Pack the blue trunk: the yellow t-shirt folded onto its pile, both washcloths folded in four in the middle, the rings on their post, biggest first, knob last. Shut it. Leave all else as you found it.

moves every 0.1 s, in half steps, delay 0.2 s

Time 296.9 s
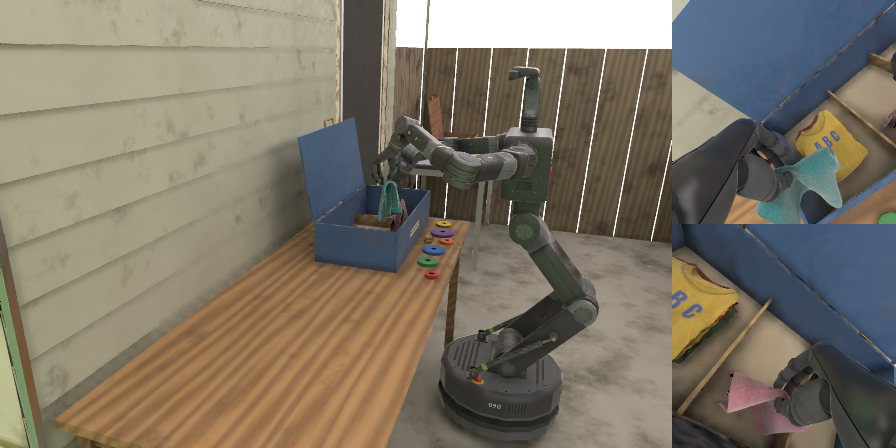C518 R566658797523597491409524534007t511536624i522557625m504558625r487552622l472554609e632606851 L548616730512599494590486458004t511461623i521443625m503441625r488447622l472446609e600590657

R473538512500502498500
R471536512
R469536512
R469536514
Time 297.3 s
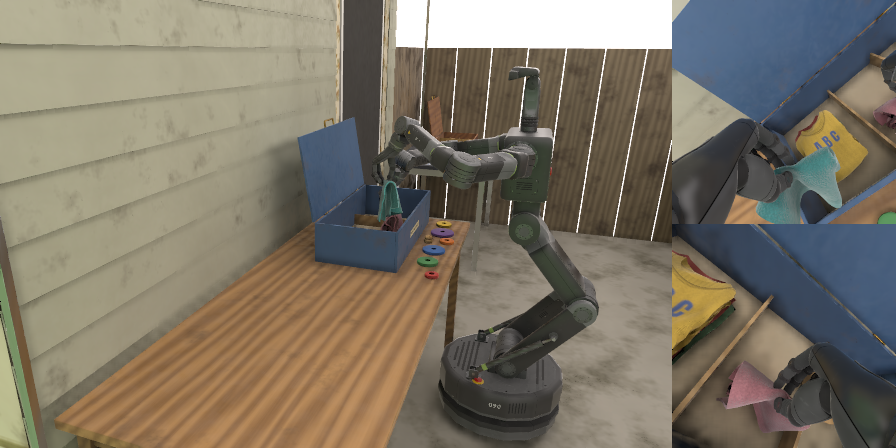C518 R561665799525596491410526534007t511536624i522557625m504558625r487552622l472554609e631610848 L548616730512599494590486458004t511461623i521443625m503441625r488447622l472446609e600590657

R467534512
R469534512498500500500
R469534512
R469534514m500496499
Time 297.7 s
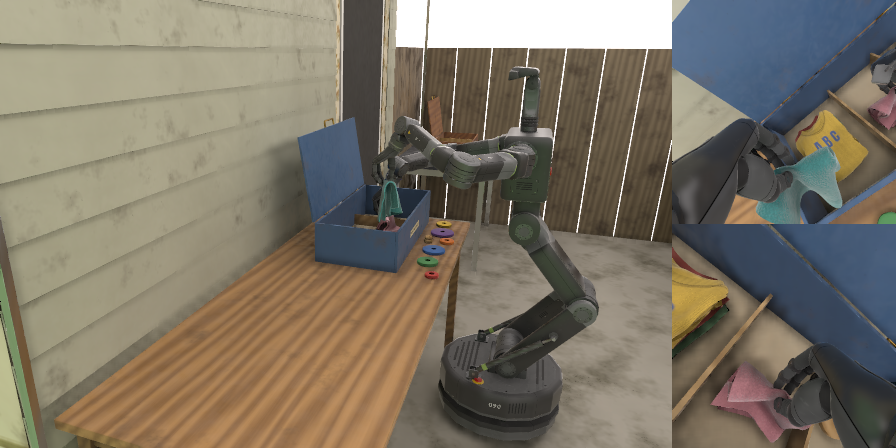C518 R554672802525596491410527534007t511536624i522557625m504558625r487552622l472554609e629613844 L548616730512599494590486458004t511461623i521443625m503441625r488447622l472446609e600590657

R469532512
R469534514
R469534512
R471532512
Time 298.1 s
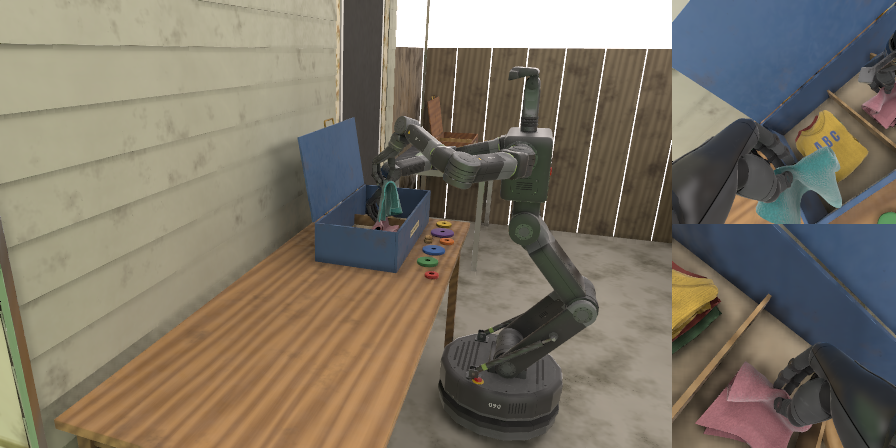C518 R548678804526596490410528534007t511536624i522557625m504558626r487552622l472554609e628615837 L548616730512599494590486458004t511461623i521443625m503441625r488447622l472446609e600590657

R473526510
R479520509
R488514505
R496508504
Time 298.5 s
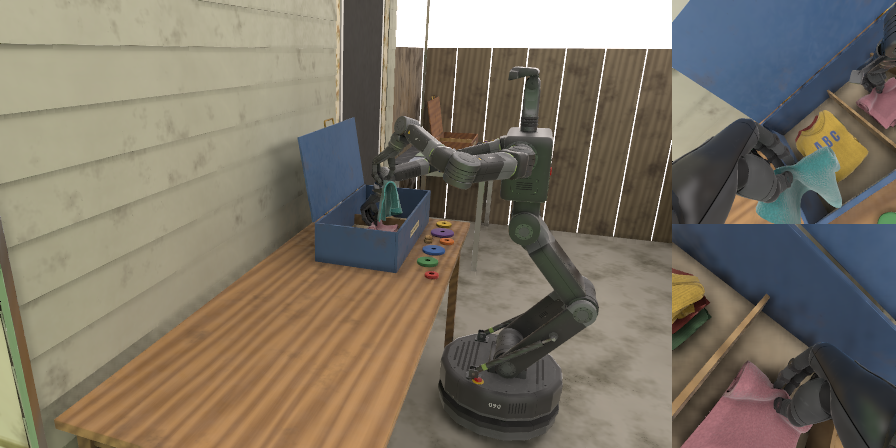C518 R542684806526596490410528534007t511536624i522557625m504558626r487552622l472554609e626617828 L548616730512599494590486458004t511461623i521443625m503441625r488447622l472446609e600590657

hold
hold
hold
hold
hold
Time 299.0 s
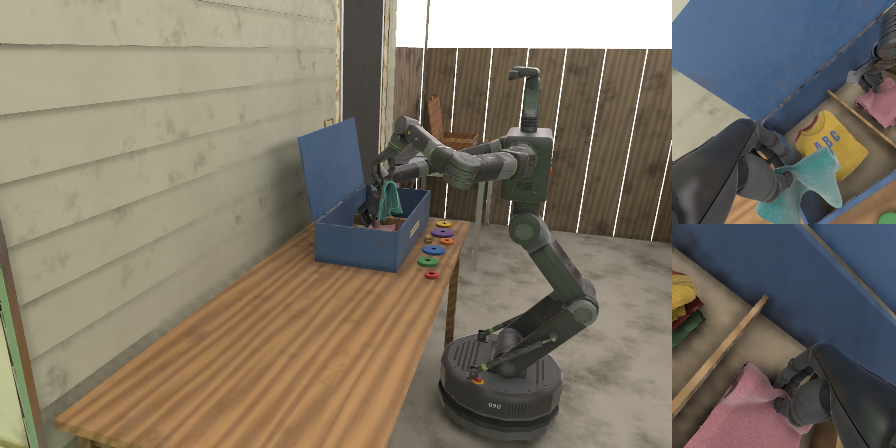C518 R540686807526596490410528534007t512536624i522557625m504558626r487552622l472554609e625617823 L548616730512599494590486458004t511461623i521443625m503441625r488447622l472446609e600590657

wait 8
R500500502t504509498i499495499m500497499r500501500l500501500
R500500502502500502500t504503499i499499499m500500499r500505500l500505500
R498500500t503499500i499502500m500501500r500508500l501506500
Rt504499500l500506500
R500500502t503496500i500504500m500504500r500507500l500507500
R500500502500500502500t503499499i500502499m500502499r500502500l500504500
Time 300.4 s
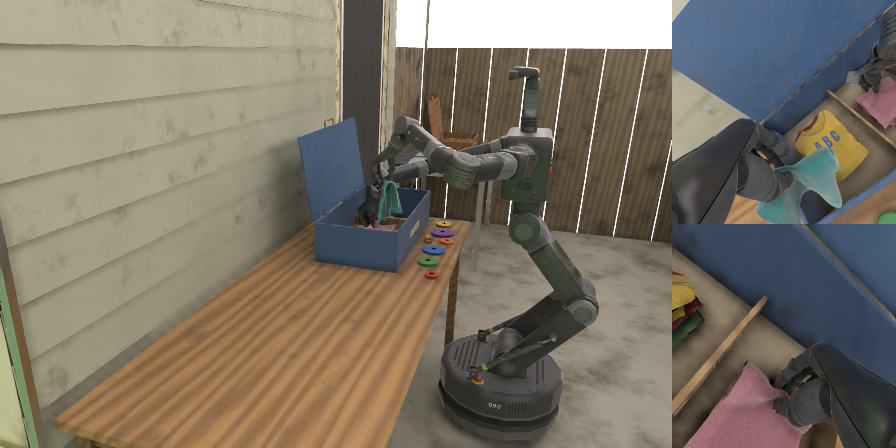C518 R540686807525596491410527534009t513535625i521559626m504559626r487556622l472557609e625617823 L548616730512599494590486458004t511461623i521443625m503441625r488447622l472446609e600590657

R500498502t502495499i500506499m500505499r500505500l500506500
R500500502500500502500t501498500i500502500m500501500r500502500l500502500
R500498504502500502500t499495500i500505500m500505500r500506500l500506500
R498496504502500504500
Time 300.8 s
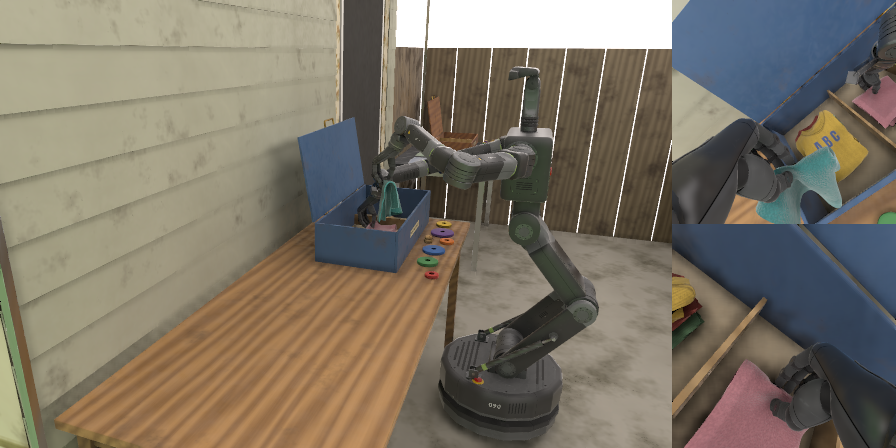C518 R539686807524597491410526534016t516532624i521562625m504562625r487562622l472564609e625617823 L548616730512599494590486458004t511461623i521443625m503441625r488447622l472446609e600590657

R498494502t499495500i500505500m500506500r500506500l500506500
R498494502500500504500t500498500i500502500m500502500r500502500l500502500
R500492500500500504500t500495500i500504500m500505500r500504500l500504500
R502490502502500506500t500497500i500502500m500502500
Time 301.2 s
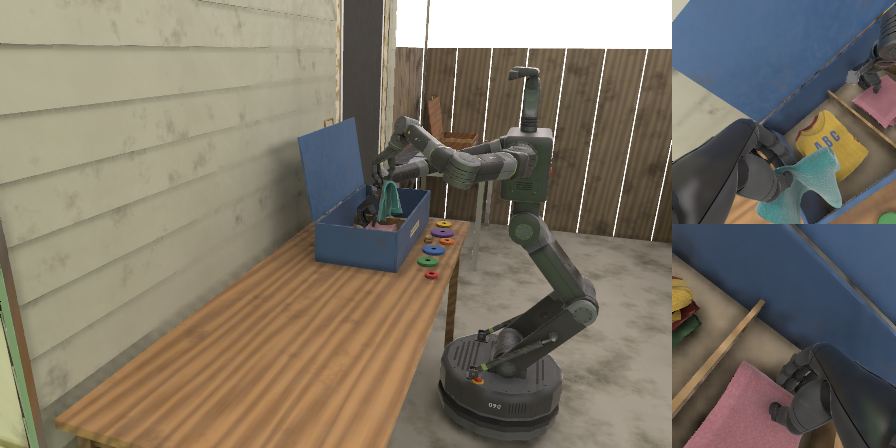C518 R539685808523597492409524535026t515527624i521567625m504567625r487568622l472570609e625617824 L548616730512599494590486458004t511461623i521443625m503441625r488447622l472446609e600590657

R504480502504500508500t500496500i500504500m500504500r500504500l500504500e504490536
R506472504505500512500e505486548
R508466502505500512500t500497500i500503500m500503500r500503499l500503500
R510468503503500510500t500497500
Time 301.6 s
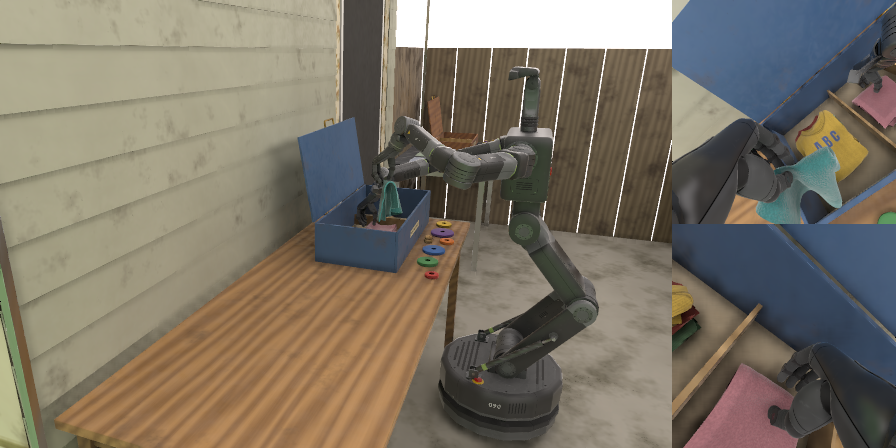C518 R538683808519598493408520535033t515523624i521571625m504571625r487572622l472574609e626616828 L548616730512599494590486458004t511461623i521443625m503441625r488447622l472446609e600590657

R508470502502500508500m500502500r500502500
R506476502502500506500i500501500
R506488502502500504500
hold
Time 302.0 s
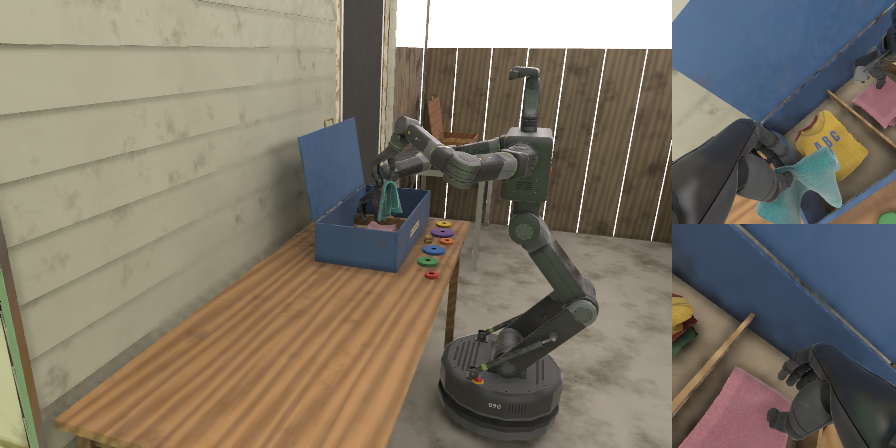C518 R539677808511599496407512535039t515520624i521574625m504574625r487575621l472576609e627613837 L548616730512599494590486458004t511461623i521443625m503441625r488447622l472446609e600590657

hold
hold
hold
R504490502l500501500
R508478504t500499500i500501500m500501500r500501500l500502500 L504500502
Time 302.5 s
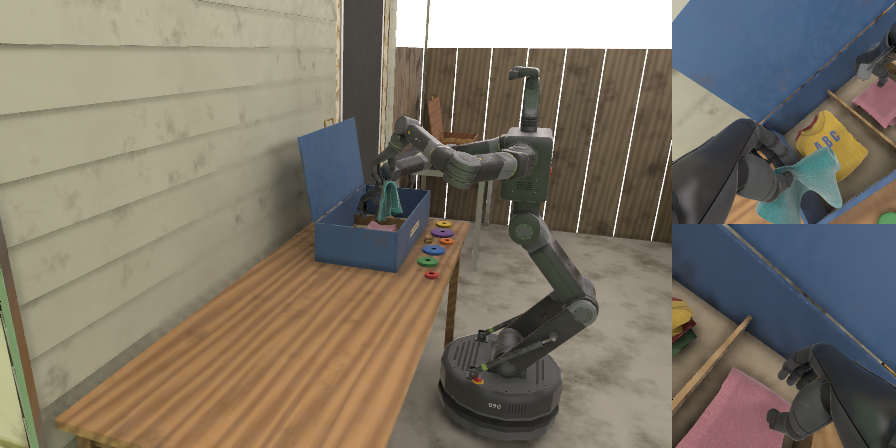C518 R539675808510599497407510535040t515519624i521574625m504575625r487575622l472576609e628613838 L548616730512599494590486458004t511461623i521443625m503441625r488447622l472446609e600590657

R511460509500500502500 L504500506
R517450509500500504500t500497500i500503500m500503500r500502500l500503500 L504500508
R525438514502500504500i500502500e511466545 L505502512
R531436514502500504500t500497500i500503500r500503500l500502500e513464547 L507504516
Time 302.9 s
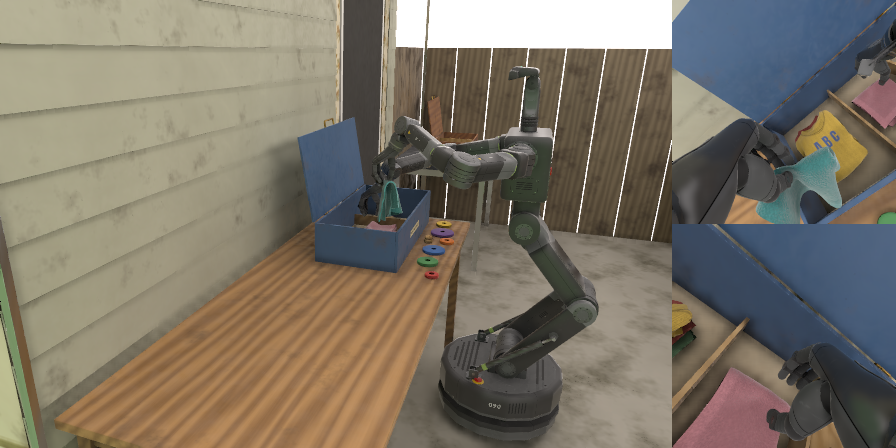C518 R540671809509599496407510535042t515519624i521575625m504575625r487576622l472578609e628611841 L548616730512599494590486458004t511461623i521443625m503441625r488447622l472446609e600590657

R535438514502500504500m500502500l500502500e517466547 L509504523
R539444514t500497500i500503500m500502500r500503500l500502500 L509504525
R541452517500500502500m500503500l500502500 L508504527
R545458519i500502500r500502500l500502500 L508508529500498498500
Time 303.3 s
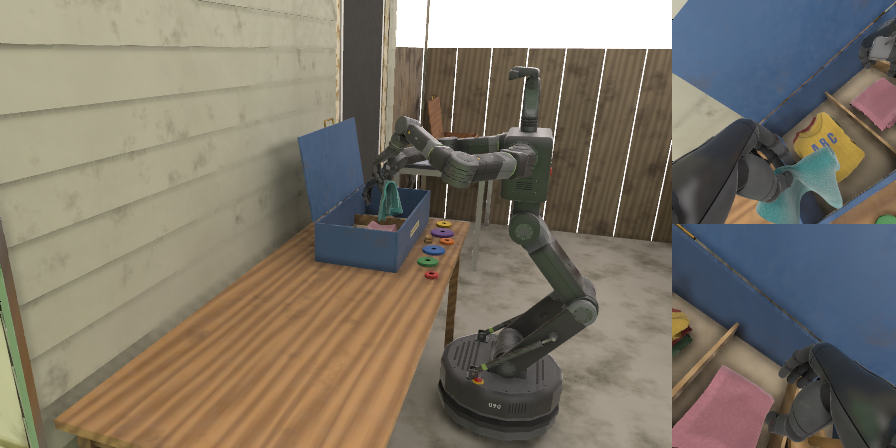C518 R546659811506600498407506535047t515516624i521578625m504578625r487578622l472580609e631605850 L549617733513599494590486458004t511461623i521443625m503441625r488447622l472446609e598590659

R551464521t500497500i500503500m500503500r500503500l500503500 L510508535
R557466522 L514510541
R565466522t500496500i500504500m501504500r500504500l501504500 L515512549498500500500
R569468522t501498500i500502500m501502500r500502500l501502500 L517514553498498498500
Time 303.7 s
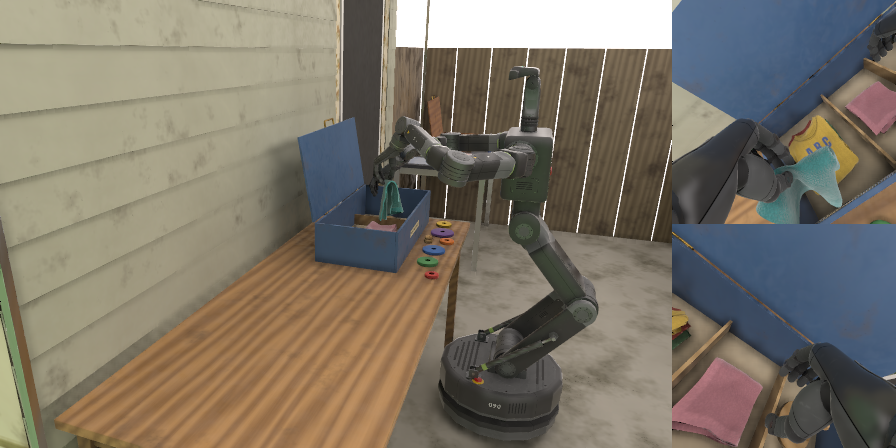C518 R554650815505600498407505535052t515513624i521581625m504581625r487581622l472583609e636601859 L550618739513599494590485459004t511461623i521443625m503441625r488447622l472446609e596590662

R571474522500500498500t501495500i500504500m500504500r500504500e539480548 L518514559
R573478521t500498500i500502500m500502500r500502500l500501500 L518516561
R573484517t500495500i500505500m500505500r500505500l500502500 L518516563500500498500
R571488510498500496500t500498500i500501500m500502500r500502500l500503500 L518518563500498498500e477496551
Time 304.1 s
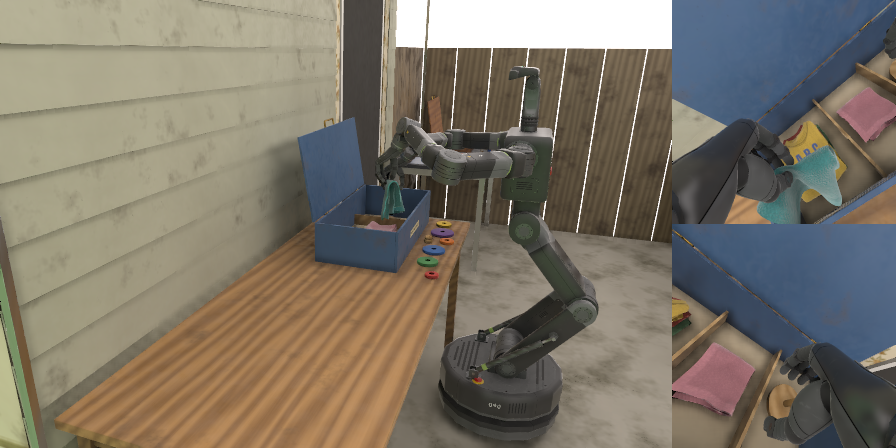C518 R567644819505600498407505535059t515510624i521584625m504584625r487585622l473587609e643599868 L553620749515599493590484460004t511461623i521443625m503441625r488447622l472446609e591590669

R570496504t500494500i500505500m500505500r500505500l500505498 L520520563498498498500
R568498498498500494500t500498500i500501500m500501500r500502500l500502499 L520520563
R568502496498498494500t500494500i500506500m500506500r500506500l499506498 L520522565500498498500
R570502494496500492500t500498500i500502500m500502500r501502500l499504499 L522524567500498498500
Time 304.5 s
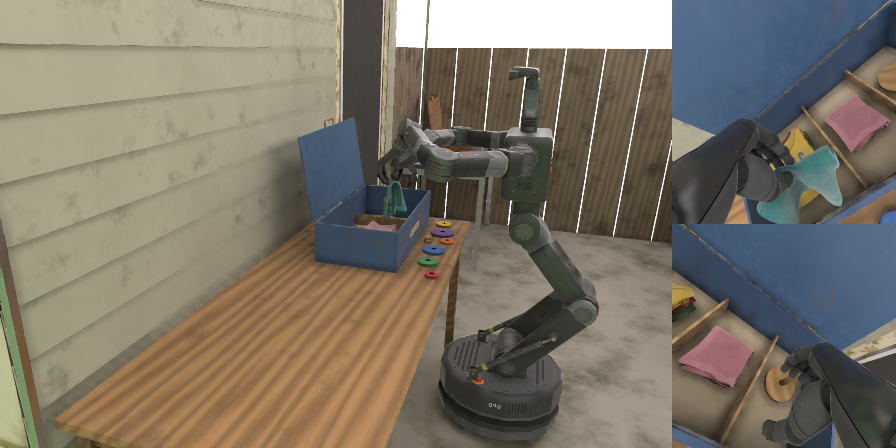C518 R580641821506600497407507536067t515506624i521588625m504588625r487589622l473589609e650597876 L556624761516598493590482461004t511461623i521443625m503441625r488447622l472446609e587590679

R571502492496500492500t500494500i500506500m500506500r501506500l499507497 L522526567500496498500
R569500490498500492500t500498500i500502500m500502500r500501500l500503499 L522526567
R567500486498500492500t500494500i500506500m500506500r500506500l500506497e515492511 L520530565498498498500
R565502484498500492500t500498500i500502500m500502500r500502500l500503499 L518532561498498498500
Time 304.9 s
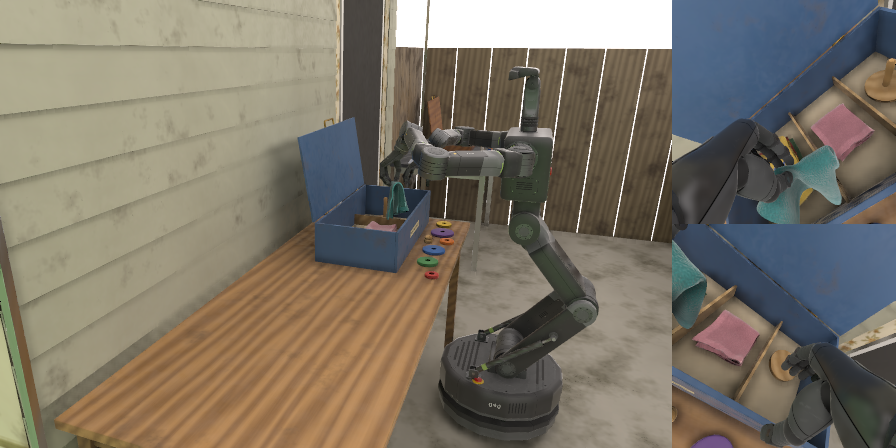C518 R594641820511599496407512535077t515501624i521592625m504593625r488593622l472593608e655598880 L560628774517598493591481462004t511461623i521443625m503441625r488447622l472446609e583591690

R561504482496500494500t500494500i500506500m500506500r500506500l500504498 L517536555
R559508482496500494500t500498500i500502500m500502500r500502500l500503499 L515538549500498498500e495510546
R557514479498500494500t500495500i500506500m500506500r500506500l500505497 L511544543500496496500
R553522479t500498500i499502500m500503500r500503499l500503499 L510548539
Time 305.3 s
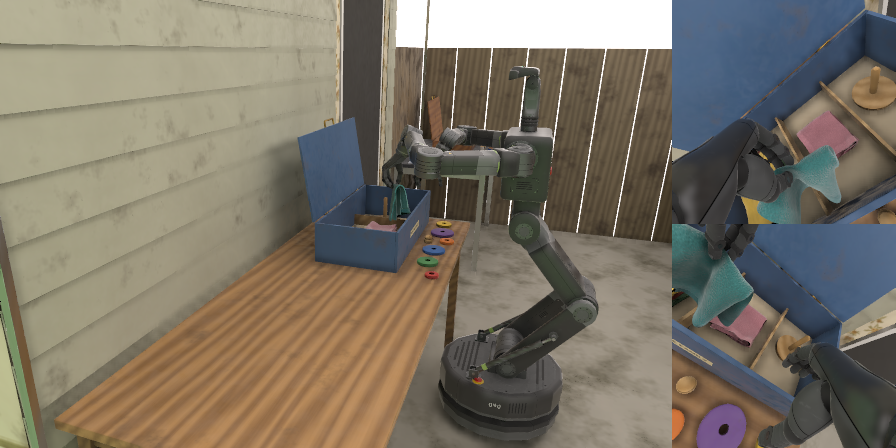C518 R607641817515599494408516535087t515496624i521598625m504597625r488598622l472597606e658597882 L564634786519598492591479463004t511461623i521443625m503441625r488447622l472446609e581594702

R547528479498498496500t500495499i500505499m500506500r500506499l500505498 L508548533500498498500
R541530482t500498500i500501500m500502500r500502500l500502499e502510498 L508546527498500498500
R531524486t500497499i500503499m500504500r500504500l500502499 L505536518
R523518491500500498500 L505526512500498498500
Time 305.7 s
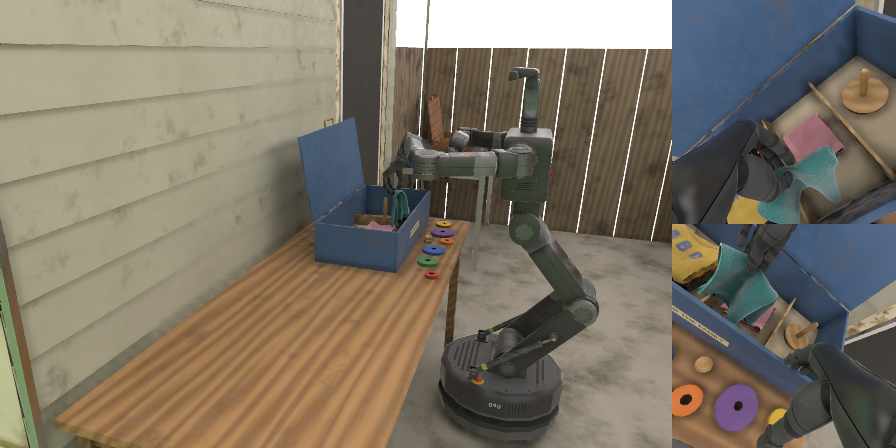C518 R617645813518598493408519535096t515491624i521603625m504603626r487603621l472602603e659600882 L566643794521597492591477465004t511461623i521443625m503441625r488447622l472446609e581597710

R512512495r500501500 L502514506
L502506502
R502500498
hold
